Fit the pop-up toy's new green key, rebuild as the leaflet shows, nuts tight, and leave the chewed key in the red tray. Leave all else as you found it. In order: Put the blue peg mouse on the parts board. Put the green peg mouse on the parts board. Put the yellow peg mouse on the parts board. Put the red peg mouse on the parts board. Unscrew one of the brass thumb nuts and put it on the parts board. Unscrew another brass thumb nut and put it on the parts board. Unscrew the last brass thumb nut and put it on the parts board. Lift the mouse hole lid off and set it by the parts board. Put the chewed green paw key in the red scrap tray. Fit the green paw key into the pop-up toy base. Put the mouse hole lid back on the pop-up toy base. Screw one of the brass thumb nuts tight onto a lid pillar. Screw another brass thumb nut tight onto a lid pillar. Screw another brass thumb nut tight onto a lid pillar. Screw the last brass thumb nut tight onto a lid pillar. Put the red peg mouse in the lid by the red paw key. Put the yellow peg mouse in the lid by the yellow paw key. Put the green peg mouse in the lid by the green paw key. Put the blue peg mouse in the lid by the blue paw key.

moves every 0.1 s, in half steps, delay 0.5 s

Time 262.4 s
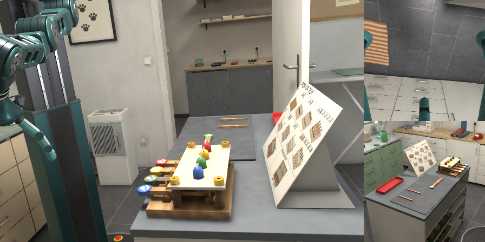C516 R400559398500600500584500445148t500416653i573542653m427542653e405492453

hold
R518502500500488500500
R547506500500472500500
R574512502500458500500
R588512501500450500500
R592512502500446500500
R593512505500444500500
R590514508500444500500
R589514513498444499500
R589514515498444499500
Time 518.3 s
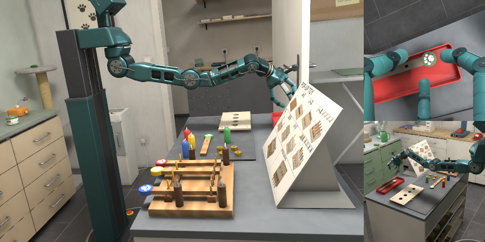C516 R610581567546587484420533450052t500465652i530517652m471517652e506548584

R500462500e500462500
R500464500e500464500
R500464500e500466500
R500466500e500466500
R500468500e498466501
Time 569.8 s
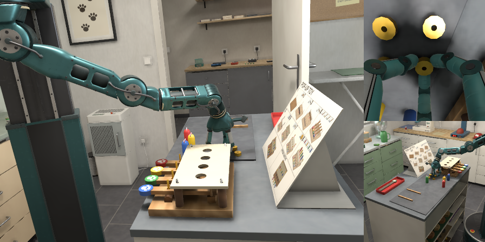C516 R528610511504600497457499410020t500481652i516509652m484509651e456539479

R568438496441412451500
R557442508440412455500
R546444520442412459500
R531450526441412464500t500507498i492494496m507495497
R518456532438412467500t500508497i491494495m508495496
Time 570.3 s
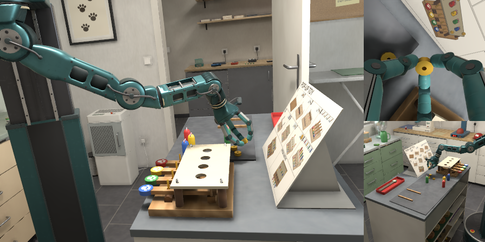C516 R548595500555581479514466407020t500481652i516509652m484509652e455541479

R504466534437412471500t500509496i490493494m509494495
R494476535436414476500i490493494m509494495
R482488531435414480500i490493495
R472498525435416484500i490493495m509494496
R464506513434418489500
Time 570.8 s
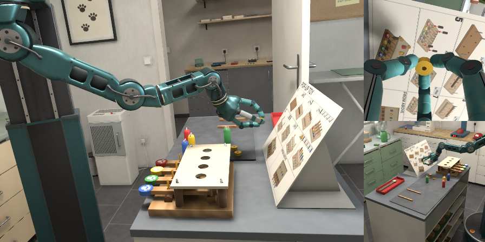C516 R561579505588546506546417468020t500481652i516509652m484509652e454541479

R457514505433418491500i490493495m509494496
R451520490432420496500i490493495
R447524476431422500500i490493495m509494495
R445524463431424506500i490493494m509494495
R442524449430426511500i490492494m509494495
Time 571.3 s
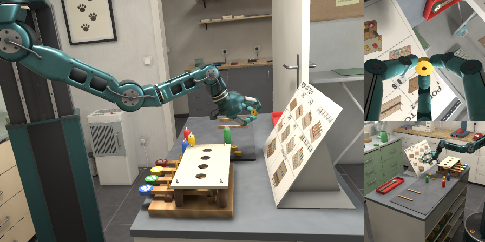C516 R557575514575546547521416549020t500482652i516509652m484509651e454542478

R444518433431428513500i490492495m508494496
R444514421430430517500i490492495m508494496
R447504414432434523500i490492495m508494496
R450496413437440526500i490492495m509494496
R464492431451456519500i490492494m509494495
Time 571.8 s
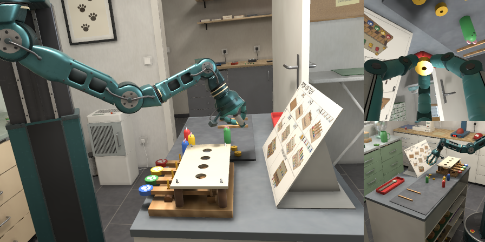C516 R542582508537579549468461586020t500482652i516509652m484509651e453543478

R481496464474478510500i490492494m509494495
Rt500507496i492493495m507495496
Rt500506498i494494497m505496498
Ri495494497m505496498
Rt500506498i494494497m505496498
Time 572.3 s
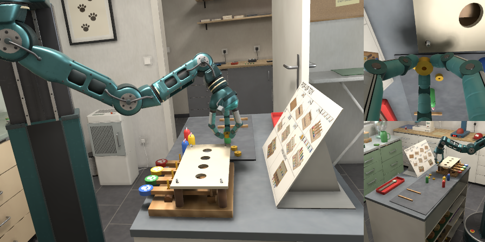C516 R528584486503600506424498566020t500482652i516509652m484509652e452545478

R500500500i494494497m505495497
R500512500i494494497m505495497
R498524501i494494497m505495497
R498528501i494494496m505495497
R500522500502498499500i494494496m505496497
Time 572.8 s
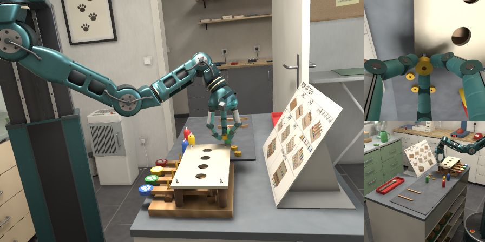C516 R526584483500600500421500561020t500481652i516509652m484509652e452545478

R500512500i494494496m505496497
Ri494494497m504496498
Rt500507497i493493496m506495497
Rt500508496i492492495m507494496
R501502502500508500500t500509496i491491495m508493496
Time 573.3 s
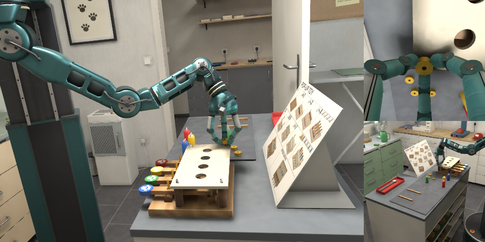C516 R526588483500600500421500561020t500481652i516509652m484509652e451547478

R501500502500546500500i491491495m508493496
R501500502500586500500i491491495m508493496
R501500502500594500500i491491495m508493496
R501498502498584501500i491491495m508493496
R501500502501574502500t500507497i493493496m506495497
R498500501500550500500t500503499i497497499m502498499
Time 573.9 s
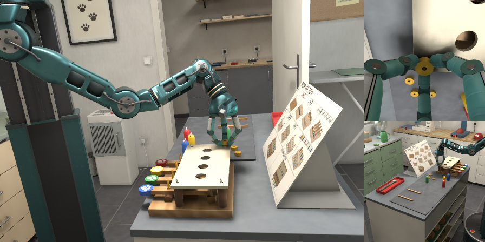C516 R526589483500600500422500562020t500482652i516509651m484509651e450547477

R498500501500518500500t500499500i501500500m499500500
R501500502501478502500m499501500
R501500502501446502500t500498500i502501500m499501500
R498500501500430500500t500498500i502501500m498501500
R498500499499416498500i503502500m497502500
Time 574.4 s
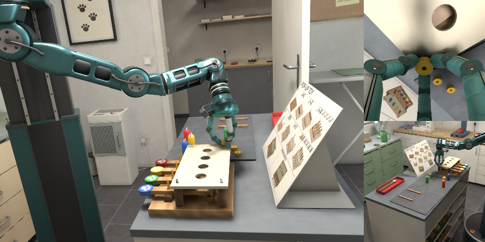C516 R527589483500600500483500599020t500482652i516509652m485509651e460530482

R499500498500398500500t500499499i502501500m498501500
R499500498500384500500t500501500i497498501m503498501
R499500498500378500500t500500501i497498501m503498501
R499500498499404498500t500499500i496498500
R501498498501452498500t500502499i497498498m502499498
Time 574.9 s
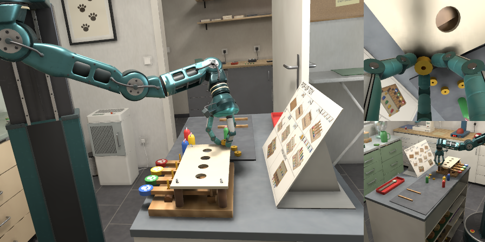C516 R526589483500600500461499592025t500478653i518510652m483510652e457537481

R500500500502514499500t500506497i493496496m506497496
R501502502500572500500t500509496i489494494m510494494
R501500502500608500500t500508497i489494494m511494495
R501500502500622500500
R501498502500614500500
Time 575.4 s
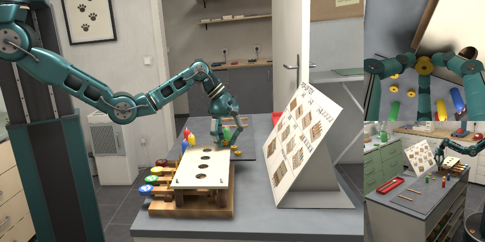C516 R526589483500600500402500522025t500477653i518510653m484509653e448551474

R500498500498596501500
R501498502498582501500
R501498502498568501500t500505498i493496497m506497497
R500498500498540501500t500501499i498499499m501499499
R500498500500506500500t500499500i501500500m499500500
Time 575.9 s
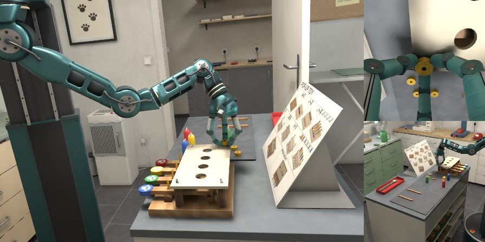C516 R526589483500600501432499573020t500480651i516509651m485509651e452545478

R500498500500468500500t500498500i501501500m499501500
R498500501500440500500t500498500i501501500m498501500
R498500501500428500500
R498500499500412500500i501501500
R499500498500394500500t500499501i500500501m500500501
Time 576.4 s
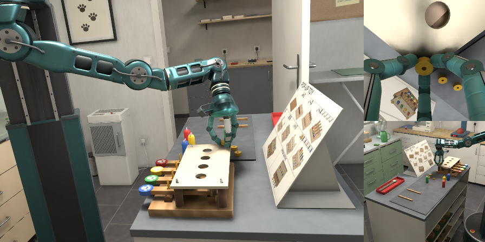C516 R527589483500600500491500600021t500480651i516509652m485509651e462526482

R498502499500382500500t500503501i497498501m502499501
R499500498500380500500m503498501
R501500498499418498500t500504500i496498500
Rt500501499i497498498m501499499
R500500500500532500500t500504498i492495496m506497497
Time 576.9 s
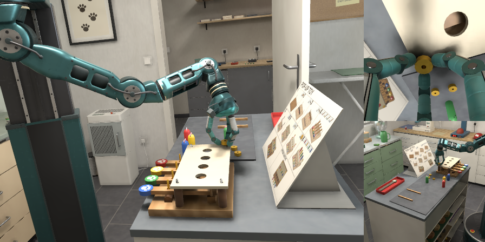C516 R526589484500600501443500582026t500477651i518511652m483510652e454542480

R500502500501586502500t500507497i487493493m510494494
R501500502500616500500t500508497m511493494
R501500502500622500500t500509497i488493494m512493494
R502500499500608500500t500509496
R500498500498590501500m511494494
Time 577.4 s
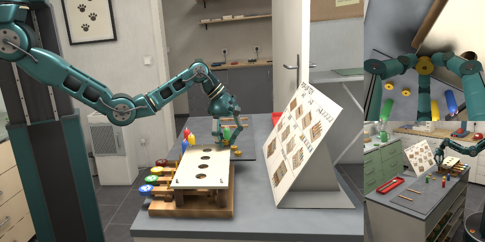C516 R526589483500600500402500517022t500480652i518510654m484509653e447551473

R500498500498578501500
R500498500498560501500t500504498i494497497m505497497
R499498498498532501500t500501500i500500501m500500501
R500498500500494500500t500499500i501501500m499500500
R498498501500456500500t500498500i501501500m499501500
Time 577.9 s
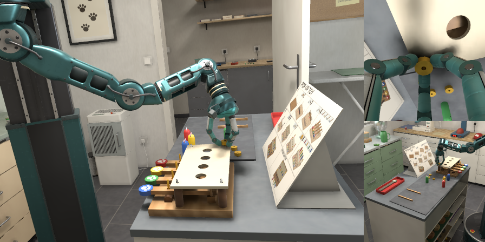C516 R526589483500600501452499588019t500481652i516509652m486508652e455540480

R498500499500434500500i501501499m498501499
R498502499500424500500t500498500i502501500m497502500
R500502500500406500500t500497500i503502500
R500502500500388500500t500503501i497498500m502499501
R499500498500380500500t500504500
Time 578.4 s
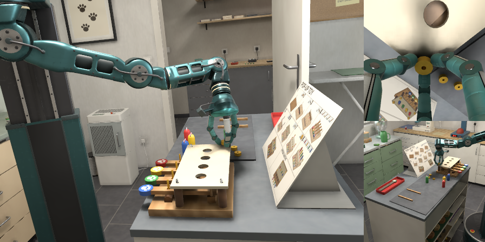C516 R527589483500600500489500599022t500479652i517510653m484509653e461527482

R499498496499390498500t500505500
R501498498499432498500t500502499i497498499m502499499
R500500500500486500500t500505498i493496496m506497497
R500502500501550502500t500508497i489494494m511494494
R498502501500598500500t500506497i491495495m509495495
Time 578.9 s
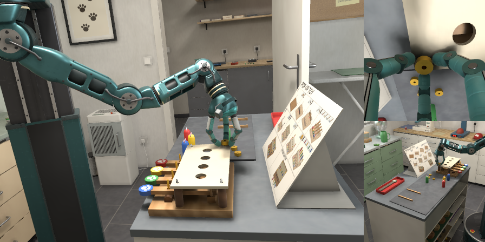C516 R526589484500600500430500571028t500476652i519511653m482510652e451546478

R500500500500620500500m508496496
R498500501500618500500t500506497i491495495m508495495
R498498501498602501500t500507497i489494495m509495495
R498498501498582501500t500508496i488493494m511494494
R499498502498572501500t500507497i489494495m510494495
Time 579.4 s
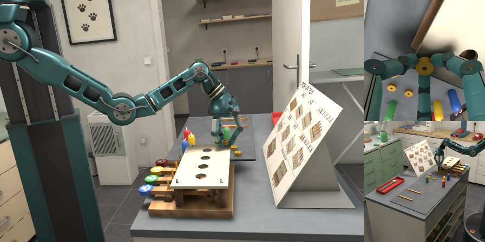C516 R526589483499600500405499531020t500481652i516509652m485509652e448550474

R498498501500552500500t500503499i495497498m504497498
R498498501500524500500t500499500i501500500m499500500
R499498502500486500500t500499500
R499498502500452500500t500498500i501501500m499501500
R498500501500434500500t500498500i502501500m498501500
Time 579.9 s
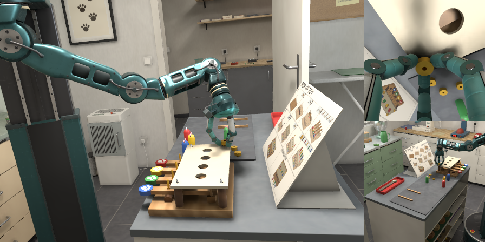C516 R527589483500600500470500595020t500481652i516509652m485509652e458535481

R498500499500424500500t500498500i503502500m497502500
R499502498500404500500
R499502498500386500500t500503500i496498500m503498500
R499500498500380500500t500504500i496498500m503498500
R499498498499394498500t500504500
